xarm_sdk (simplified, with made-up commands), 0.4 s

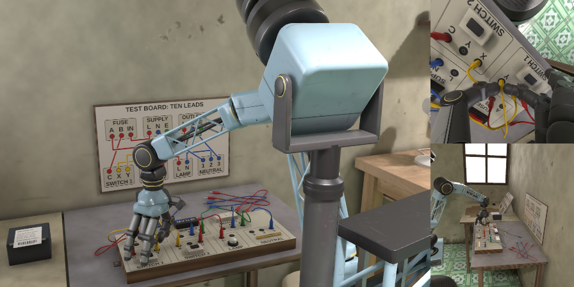R 594 190 886, -3 0 -100, -48 88 1, 4, tips 0 -16 159, 30 95 176, 0 12 161, -30 95 176. Camera -469 645 1519, 82 -51 -27, -53 -85 0
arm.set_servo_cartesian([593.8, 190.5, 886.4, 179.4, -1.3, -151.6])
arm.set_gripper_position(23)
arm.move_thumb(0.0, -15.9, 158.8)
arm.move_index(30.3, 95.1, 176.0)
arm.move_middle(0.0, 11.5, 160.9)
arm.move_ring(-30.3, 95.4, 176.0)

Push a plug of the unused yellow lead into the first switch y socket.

arm.set_servo_cartesian([593.8, 190.6, 887.2, 179.3, -1.5, -151.6])
arm.set_gripper_position(14)
arm.move_thumb(0.0, -18.4, 156.5)
arm.move_index(30.3, 116.8, 163.6)
arm.move_middle(0.0, 13.8, 158.2)
arm.move_ring(-30.3, 115.6, 164.1)
